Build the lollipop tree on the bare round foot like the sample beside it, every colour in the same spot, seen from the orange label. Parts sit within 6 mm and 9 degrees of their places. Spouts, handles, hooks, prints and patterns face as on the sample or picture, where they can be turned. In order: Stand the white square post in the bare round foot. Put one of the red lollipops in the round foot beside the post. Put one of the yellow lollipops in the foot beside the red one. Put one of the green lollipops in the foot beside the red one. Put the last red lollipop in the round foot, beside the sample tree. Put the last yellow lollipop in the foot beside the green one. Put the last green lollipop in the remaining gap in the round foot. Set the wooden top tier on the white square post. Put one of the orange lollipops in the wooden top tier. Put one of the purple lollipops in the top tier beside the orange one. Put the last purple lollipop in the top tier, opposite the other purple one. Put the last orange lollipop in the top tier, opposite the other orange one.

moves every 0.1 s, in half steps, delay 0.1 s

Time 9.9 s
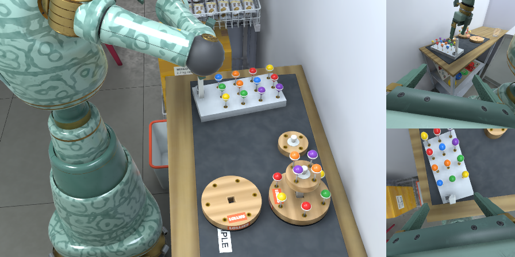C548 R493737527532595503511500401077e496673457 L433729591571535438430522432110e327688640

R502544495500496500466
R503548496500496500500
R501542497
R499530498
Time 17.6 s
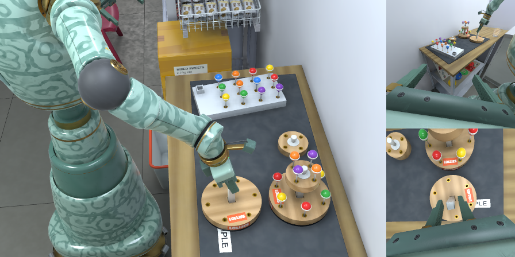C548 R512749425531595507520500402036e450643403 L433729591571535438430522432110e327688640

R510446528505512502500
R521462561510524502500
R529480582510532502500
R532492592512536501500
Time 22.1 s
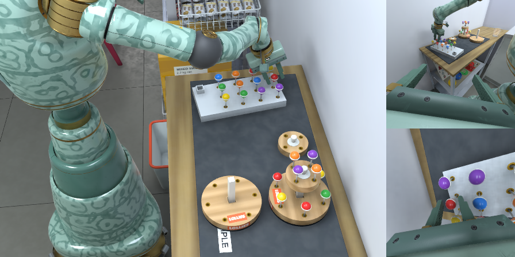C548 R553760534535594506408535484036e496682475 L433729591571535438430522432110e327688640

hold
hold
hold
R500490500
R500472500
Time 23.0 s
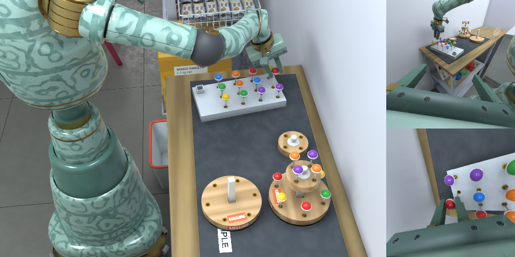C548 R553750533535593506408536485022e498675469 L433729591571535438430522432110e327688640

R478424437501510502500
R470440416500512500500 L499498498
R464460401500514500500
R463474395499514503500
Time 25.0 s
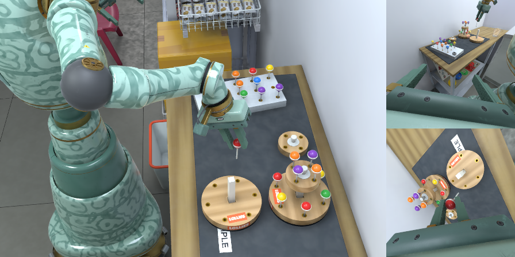C548 R514725429533594489412535532022e439640401 L433729591571535438430522432110e327688640

R468544413498512501500e465500493
R476572431500510500500
R482590453
R491594473500504500500
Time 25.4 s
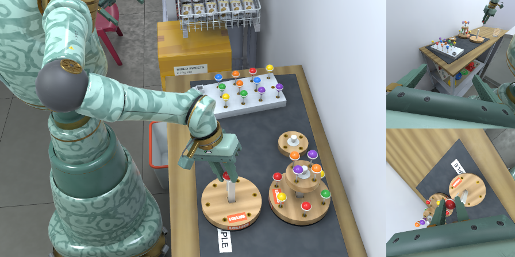C548 R508737412532594486415535540022e437642400 L433729591571535438430522432110e327688640

R494582489e536534504
R498558496
R498530501
R498512501
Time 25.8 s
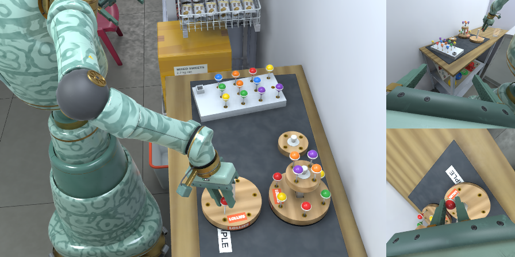C548 R507753409532594486415535541022e444648401 L433729591571535438430522432110e327688640

hold
hold
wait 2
R501504497
R502512495
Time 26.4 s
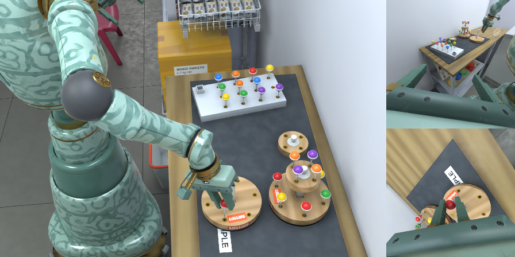C548 R507754409532594486415535541022e444648401 L433729591571535438430522432110e327688640

R503518496497500499500
R500518500495500498500
R499518503492500497500
R499518503494500497500
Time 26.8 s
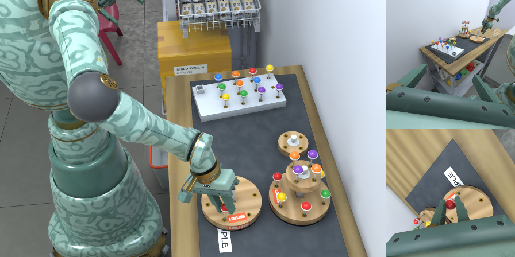C548 R507758409532593483416537539022e447650402 L433729591571535438430522432110e327688640

R499518503495500498500
R499516503495500498500
hold
R500502500
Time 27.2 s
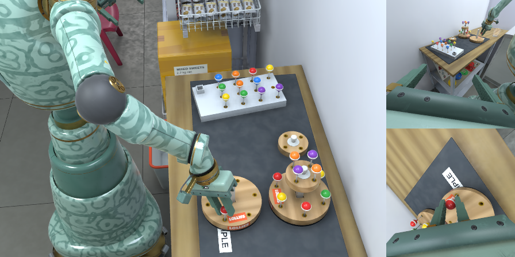C548 R507761409534592479416539538022e449652403 L433729591571535438430522432110e327688640

hold
hold
R500500500500500500514
hold
hold
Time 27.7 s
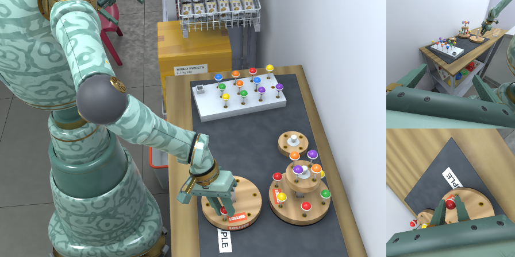C548 R507761409534592479416539538036e450652403 L433729591571535438430522432110e327688640

hold
R496488502
R489472506
R488452511
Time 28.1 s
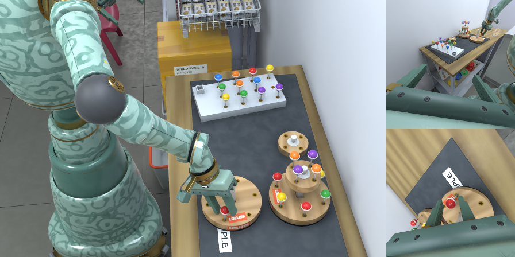C548 R506758410534592479416539538036e447651402 L433729591571535438430522432110e327688640

R491436518500498500500
R497432538501494502500
R501438567501488502500
R504454590503486501500
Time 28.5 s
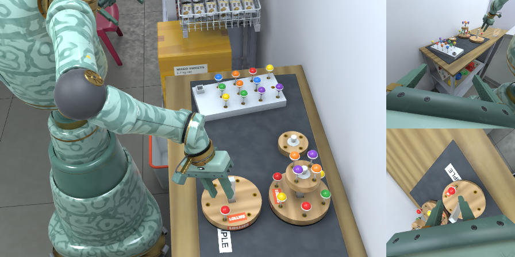C548 R505745418534592481414539534036e441645400 L433729591571535438430522432110e327688640

R505474605503484501500e525508505
R506488612501482502500e547520512
R506496612501480502500e559526519
R505500610504482503500
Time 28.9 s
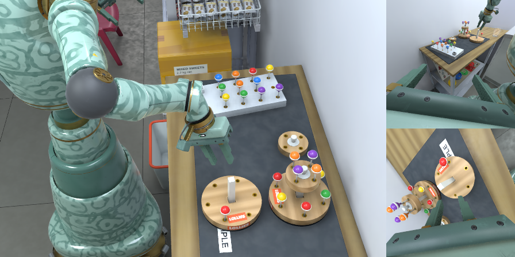C548 R506741441535593486410538523036e449649403 L433729591571535438430522432110e327688640

R503500611504482503500
R503500611501482502500
R504500613501482502500
R503500611503482501500
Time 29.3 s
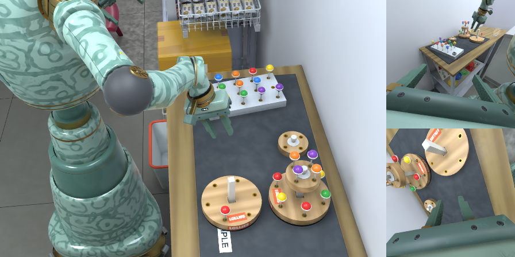C548 R508741465535593492407536512036e466654410 L433729591571535439430522432110e327688640

R503500611503480501500
R503500609504480503500
R503500611503482501500
R505504610501482502500e569520581
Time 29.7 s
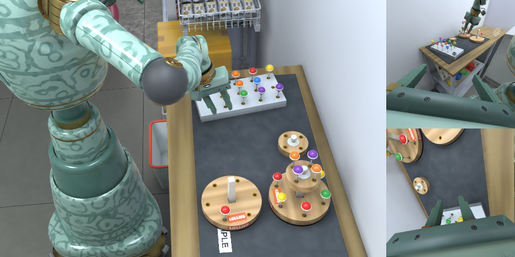C548 R509741488535594499406535499036e481660424 L433729591571535439430522432110e327688640

R504510608501482502500
R504522599503484501500
R500542583503486501500
R502550555503490501500
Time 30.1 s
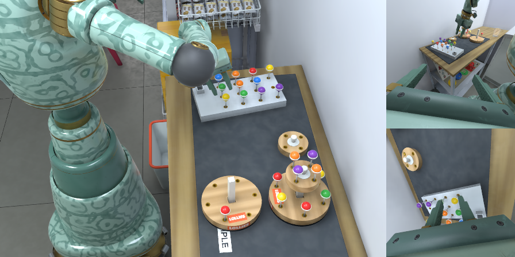C548 R510746509534594503407534488036e493665442 L433729591571535439430522432110e327688640

R504544525
R505528504
R502512499
hold
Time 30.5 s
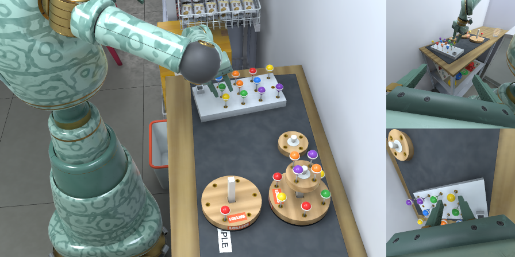C548 R511753513534594504407534487036e494669446 L433729591571535438430522432110e327688640

hold
hold
hold
R502510499
R505520502
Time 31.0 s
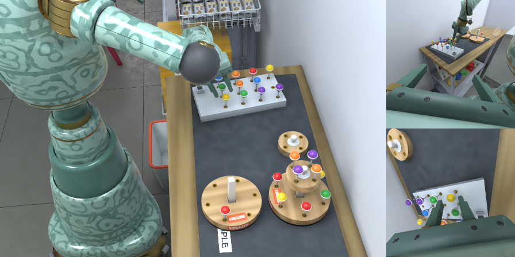C548 R511754513534594505407534487036e494669446 L433729591571535438430522432110e327688640

R510526502
R510528502
R507524501501498502500
R504518500
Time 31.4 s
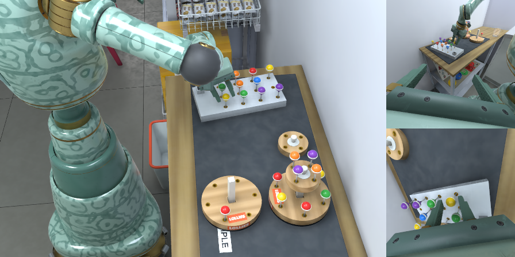C548 R513759513533594505407533486036e494672448 L433729591571535438430522432110e327688640

R502510499500500500500
hold
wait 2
R500498500500500500482
hold
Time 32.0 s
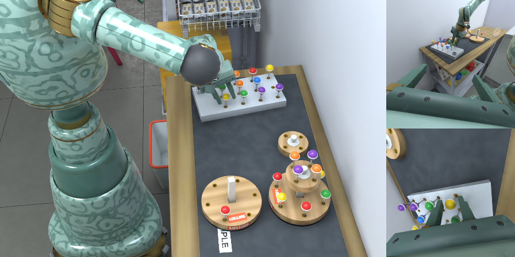C548 R513761513533594505407533486036e494672449 L433729591571535438430522432110e327688640

hold
hold
R500490500
R500474500
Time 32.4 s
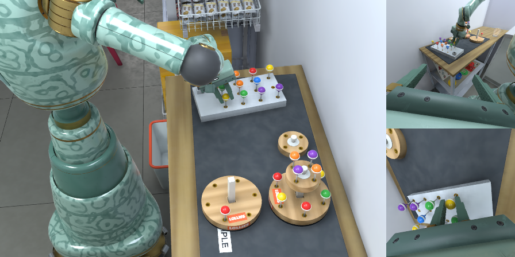C548 R513760513533594505407533486023e494672448 L433729591571535438430522432110e327688640

R501458493
R501450484500502500500
R504452460500506500500
R507460427500510500500
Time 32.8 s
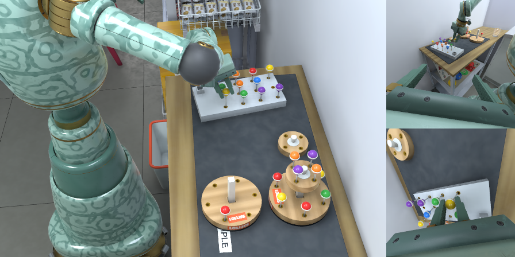C548 R513752511533594505407533487023e492667442 L433729591571535438430522432110e327688640

R510470402500514500500
R510478393500516500500
R512484392500514500500
R512488392500514500500
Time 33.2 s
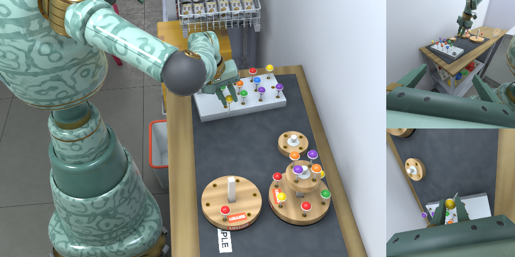C548 R515746490533594502406533497023e481660424 L433729591571535438430522432110e327688640

R512488392500516500500
R511488391498516501500
R511488391498514501500
R513488390500514500500
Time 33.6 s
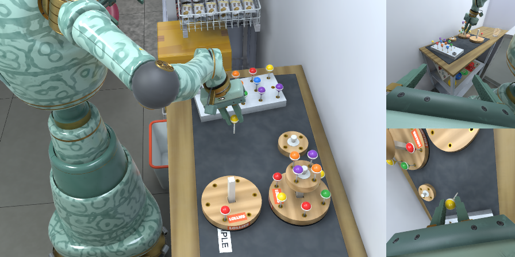C548 R517743467533594498406533507023e468654412 L433729591571535438430522432110e327688640

R513488390499516498500e437482461 Le500500500
R511488391499516498500
R512488392500514500500
R511490391498514501500
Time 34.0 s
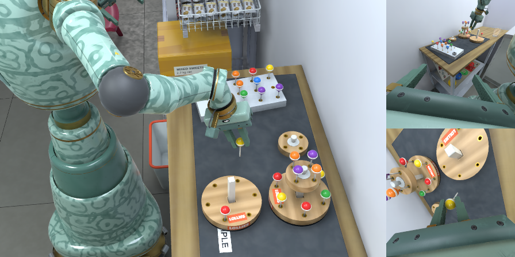C548 R520741444533594495407533517023e455650405 L433729591571535438430522432110e327688640

R511496391497516499500
R511506391499516498500e472496490
R509526405500512500500e488508495
R506552429500510500500
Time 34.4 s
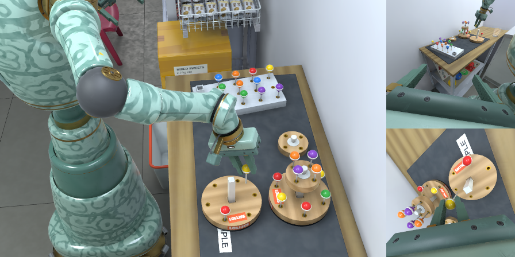C548 R522741421532594491410533527023e449649403 L433729591571535438430522432110e327688640

R504560455
R501550481
R501530497
hold
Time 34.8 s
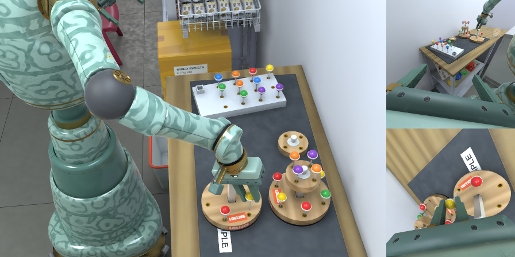C548 R523753412532594490411533530023e455651405 L433729591571535438430522432110e327688640

hold
hold
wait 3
R497506499
R498512496
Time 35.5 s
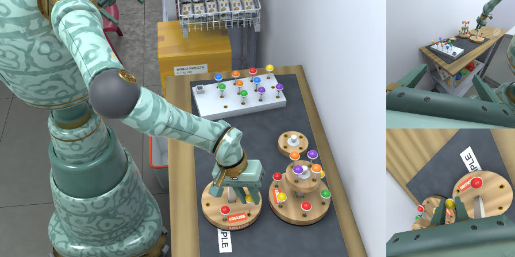C548 R523753413532594490411533530023e455651405 L433729591571535438430522432110e327688640

R499516498498500501500
R500518500496500502500
R499520503
R499520503496500500500
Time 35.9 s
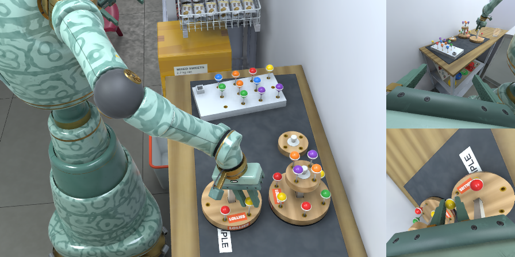C548 R523757412531594488410533530023e459652406 L433729591571535438430522432110e327688640

R499516503
R498514501496500502500
R500508500
hold
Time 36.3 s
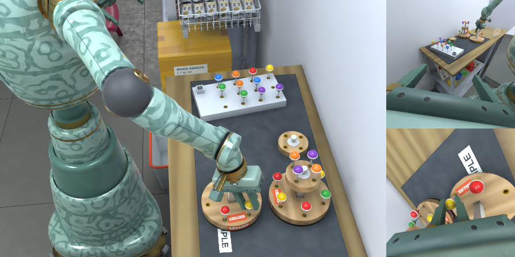C548 R523761413531594486410534529023e461654408 L433729591571535438430522432110e327688640

R498500501
hold
hold
hold
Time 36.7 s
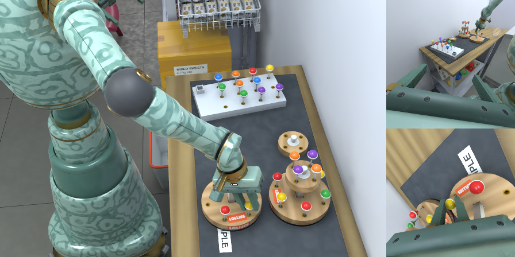C548 R523761413531594486410534529023e461654408 L433729591571535438430522432110e327688640

hold
R500498500500500500513
hold
hold
hold
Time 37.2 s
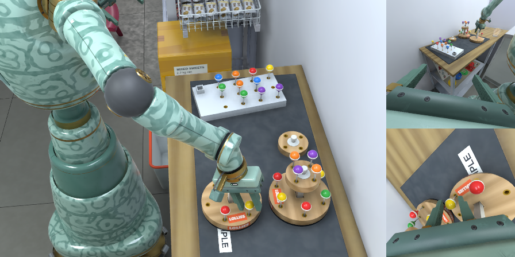C548 R523761413531594486410534529036e461654408 L433729591571535438430522432110e327688640

R496490502
R491472505
R488450508
R490432512
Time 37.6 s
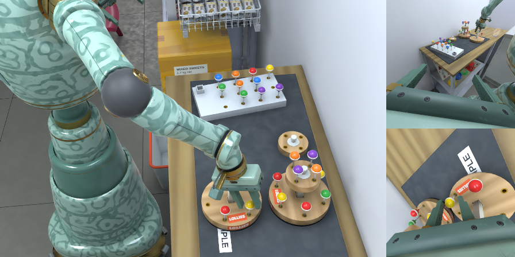C548 R522757414531594486410534529036e457651406 L433729591571535438430522432110e327688640

R496426527500498500500e454486481
R499428555500494500500e469492489
R502442582503490501500e492498497
R503466602503488501500e516504505
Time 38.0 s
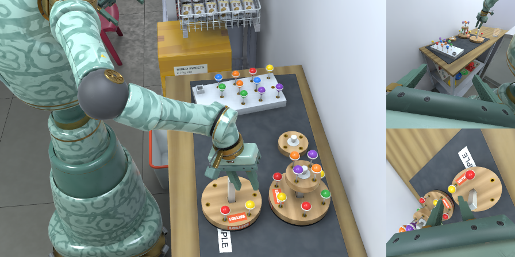C548 R521742422531594487410534526036e450649403 L433729591571535439430522432110e327689640

R503490611503486501500
R503502611500486500500
R503508609500486500500
R502508612503486501500
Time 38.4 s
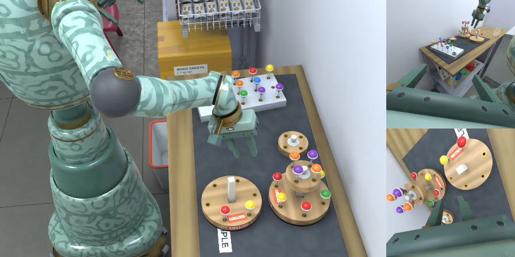C548 R522740445532594491407533517036e461652408 L433729591571535438430522432110e327688640

R501508610503486501500
R501508610503486501500
R503508611503486501500
R503508611502486499500
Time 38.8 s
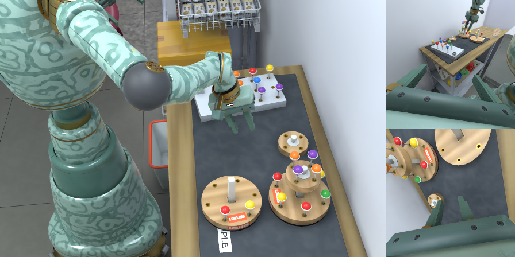C548 R522741468533594495406533508036e475657417 L433729591571535438430522432110e327688640

R501508610502486499500
R501506610503486501500
R501508610503486501500e558514576
R503512609502486499500e554514582
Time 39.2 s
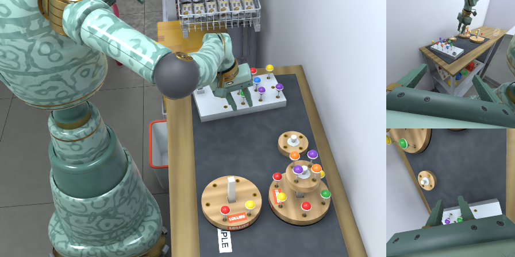C548 R523743492533595500405533499036e487661432 L433729591571535439430522432110e327688640

R504518604502486499500
R501532592503488501500
R501536567503492501500
R502536535
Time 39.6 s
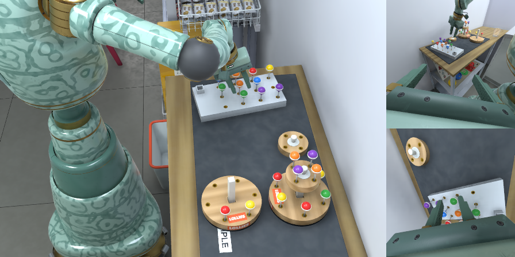C548 R524748513532595504406533490036e495666448 L433729591571535439430522432110e327688640

R503526510500498500500
R502512499
hold
hold
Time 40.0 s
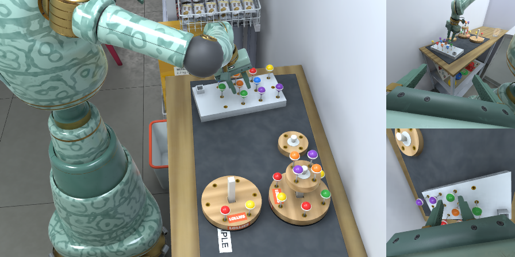C548 R524753516532595504406532489036e496668451 L433729591571535438430522432110e327688640

hold
hold
R502508499
R506520499
R510526502
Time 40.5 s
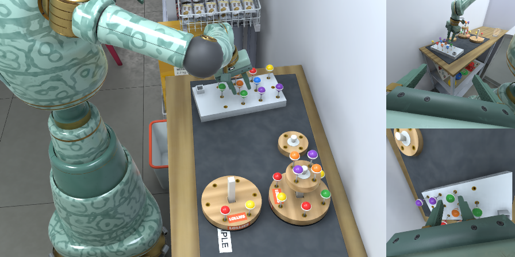C548 R525755516532595504406533489036e496669451 L433729591571535438430522432110e327688640

R510526502501500497500
R507524501
R504518500
hold
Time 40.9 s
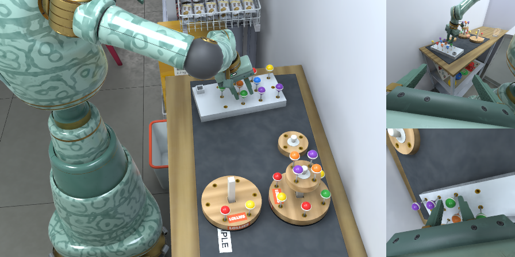C548 R527760516533594504406534489036e496672453 L433729591571535438430522432110e327688640

R500502500
R500500500
hold
R500498500500498500483
hold
